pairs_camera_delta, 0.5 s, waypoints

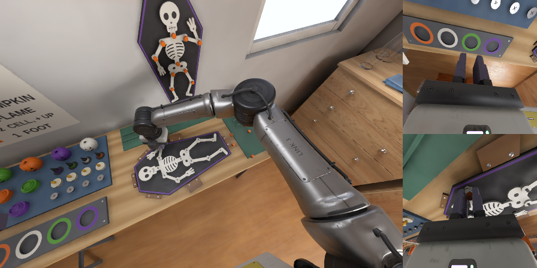R -180 44 586, -1 49 87, 100 1 0, 13. L -519 227 333, 0 49 87, 91 -36 20, 18. Camera 580, 0 -49 -87

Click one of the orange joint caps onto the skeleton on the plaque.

R: position x=+0 y=+5 z=+9 rotation rx=+0.1 ry=+0.5 rz=-0.3 grip=-13 | L: position x=+1 y=+0 z=+0 rotation rx=+0.1 ry=+0.2 rz=+0.2
